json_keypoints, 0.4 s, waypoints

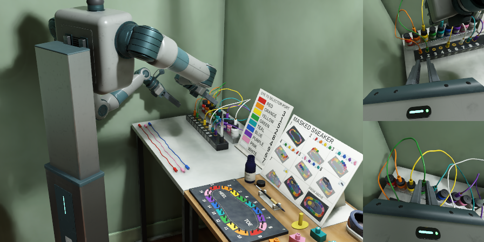R 807 -3 956, 71 -25 -66, -33 -94 0, 12. L 691 160 939, 60 -42 -69, -57 -82 0, 21. Base. Camera -1036 -1377 1813, 69 61 -39, 66 -75 -1
{"right": {"points": [722.6, 27.2, 1035.4, 812.7, 12.1, 955.9, 801.9, -18.5, 956.1]}, "left": {"points": [619.1, 209.7, 1021.2, 679.0, 142.9, 938.8, 702.7, 176.9, 938.9]}, "base": [0.0, 0.0, 0.000]}

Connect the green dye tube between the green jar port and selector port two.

{"right": {"points": [724.4, 25.5, 1025.6, 812.5, 5.6, 945.9, 805.7, -13.7, 945.8]}, "base": [0.1, 0.0, 0.000]}
